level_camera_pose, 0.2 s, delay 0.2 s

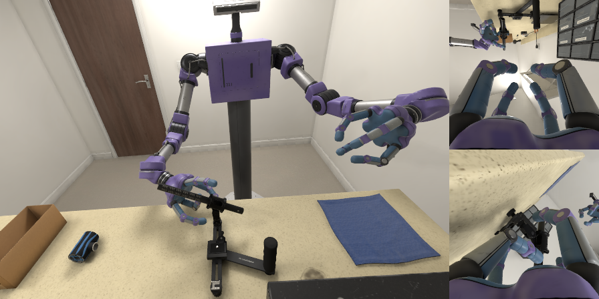R -97 543 478, 81 35 -47, 30 -94 -18, 85, tips 0 34 121, 38 0 179, 0 139 161, -45 0 180. L 312 310 461, -91 24 -33, 41 61 -67, 46, tips 0 33 179, 33 0 179, 0 -33 179, -33 0 179. Camera 600, -4 53 85, 100 8 0
R476636369581535453530406482085t500500500i500500500m500500500r500500500 L578578365409524467541561433046t500500500i500500500m500500500r500500500

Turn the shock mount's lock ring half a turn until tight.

R481639365589534471532406489085t500501501m500501499 L578578365409524466541561433046
